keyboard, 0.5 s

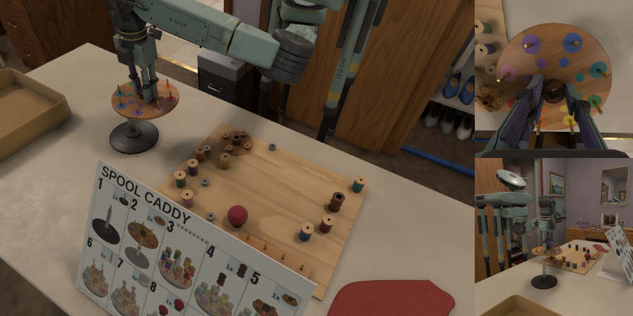R -218 522 711, 0 100 0, -86 0 51, 30. Base. Camera 709, 4 73 68, 100 -5 0

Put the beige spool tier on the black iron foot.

> a39 r2 w8 e19 x9
